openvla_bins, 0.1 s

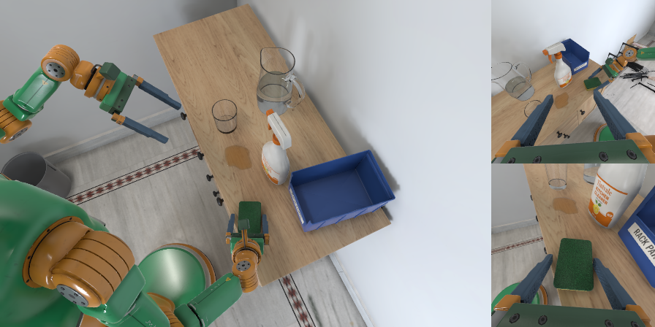R 8 159 856, 4 -37 93, 100 2 -3, 80. L -174 -96 672, 77 41 49, -24 89 -38, 80. Camera 1673, -2 -40 -92

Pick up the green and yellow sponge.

128 128 128 128 128 128 255 128 128 128 128 128 128 255
